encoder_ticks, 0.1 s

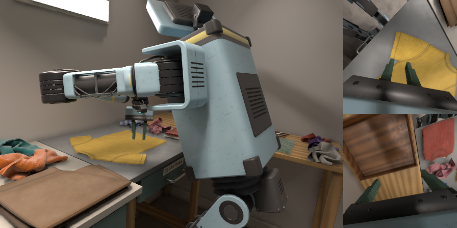R joints -26 88 74 112 98 -113 22, 346 -511 1092, 0 -1 -100, 0 100 -1, 110. L joints 103 35 -91 140 80 -92 54, 286 113 914, -1 0 -100, 78 62 -1, 30. Torso joints 435. Base. Camera -320 769 1192, 55 -81 -19, -82 -58 7
1755,3050,2889,3322,3161,757,2296,110,3224,2443,1010,3644,2955,1003,2662,30,435,0,0,2048

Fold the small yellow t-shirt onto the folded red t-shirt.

1756,3051,2890,3321,3161,755,2296,110,3194,2457,959,3656,2883,1027,2638,30,434,0,0,2048
